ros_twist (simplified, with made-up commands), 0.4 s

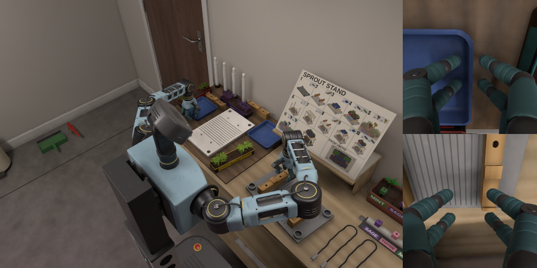R 507 -157 135, 0 1 -100, 9 100 1, 41, tips 19 -29 131, 19 29 131, -19 29 131, -19 -29 131. L 497 553 31, 0 0 -100, -100 2 0, 22, tips 19 19 131, 19 -19 131, -19 -19 131, -19 19 131. Base. Camera -227 -670 1254, 38 60 -70, 78 -61 -10

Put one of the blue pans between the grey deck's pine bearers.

right_twist: {linear: {x: 0.000, y: 0.000, z: 0.000}, angular: {x: 0.00, y: 0.00, z: 0.00}}
right_gripper: {position: 0.042}
right_thumb: {thumb_x: 0.000, thumb_y: 0.000, thumb_z: 0.000}
right_index: {index_x: 0.000, index_y: 0.000, index_z: 0.000}
right_middle: {middle_x: 0.000, middle_y: 0.000, middle_z: 0.000}
right_ring: {ring_x: 0.000, ring_y: 0.000, ring_z: 0.000}
left_twist: {linear: {x: 0.000, y: 0.000, z: 0.000}, angular: {x: 0.00, y: 0.00, z: 0.00}}
left_gripper: {position: 0.005}
left_thumb: {thumb_x: 0.000, thumb_y: -0.026, thumb_z: -0.001}
left_index: {index_x: 0.000, index_y: 0.020, index_z: -0.001}
left_middle: {middle_x: 0.000, middle_y: 0.021, middle_z: 0.000}
left_ring: {ring_x: 0.000, ring_y: -0.021, ring_z: 0.000}
cmd_vel: {linear: {x: 0.000, y: 0.000}, angular: {z: 0.000}}
